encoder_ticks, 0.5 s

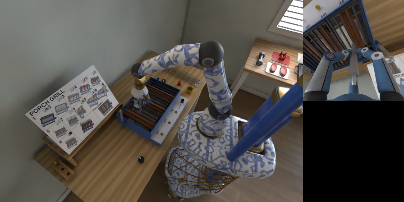R joints -14 19 -15 108 6 54 -22, 481 10 251, -1 0 -100, 95 32 -1, 11, tips 0 -13 146, 13 7 146, -11 6 146. Torso joints 580. Base. Camera 268 580 1020, 16 -61 -77, -96 -28 3
1893,2266,1883,3281,2113,2658,1798,11,0,-13,146,13,7,146,-11,6,146,580,0,0,2048

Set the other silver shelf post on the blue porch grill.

1893,2266,1883,3280,2113,2658,1798,0,0,-3,142,1,1,139,1,-1,139,580,-27,-76,2048
